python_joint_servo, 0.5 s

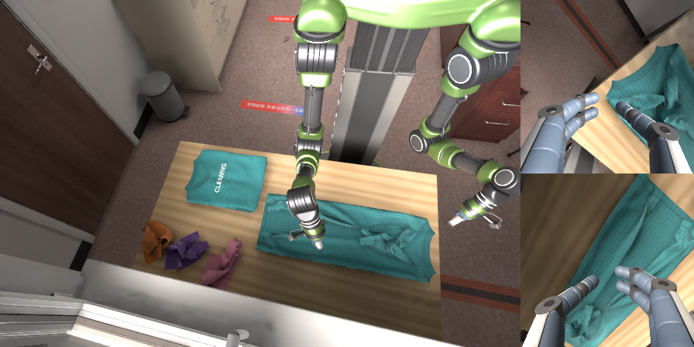R joints -2 12 115 23 -93 151, 546 -158 952, 0 0 -100, -77 -64 0, 23, tips 0 -20 145, 12 19 146, -12 19 146. L joints 32 -4 133 42 -112 125, 386 331 942, 0 0 -100, 70 -71 0, 22, tips 0 20 145, 12 -19 146, -12 -19 146. Torso joints 615. Base. Camera 821 -161 2022, -41 -19 -89, -21 97 -11
right.servo_j([-0.042, 0.212, 2.012, 0.402, -1.632, 2.635])
right.gripper.move(0.023)
right.move_thumb(0.000, -0.020, 0.145)
right.move_index(0.012, 0.019, 0.146)
right.move_middle(-0.012, 0.019, 0.146)
left.servo_j([0.561, -0.075, 2.325, 0.742, -1.950, 2.184])
left.gripper.move(0.022)
left.move_thumb(0.000, 0.020, 0.145)
left.move_index(0.012, -0.019, 0.146)
left.move_middle(-0.012, -0.019, 0.146)
torso.move(0.615)
base.move(0.000, 0.000, 0.000)

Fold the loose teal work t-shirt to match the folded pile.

right.servo_j([-0.200, 0.236, 1.929, 0.372, -1.563, 2.651])
right.gripper.move(0.001)
right.move_thumb(0.000, -0.005, 0.139)
right.move_index(0.012, 0.007, 0.143)
right.move_middle(-0.012, 0.007, 0.143)
left.servo_j([0.549, -0.109, 2.298, 0.738, -1.925, 2.117])
left.gripper.move(0.014)
left.move_thumb(0.000, 0.018, 0.145)
left.move_index(0.012, -0.016, 0.147)
left.move_middle(-0.012, -0.016, 0.147)
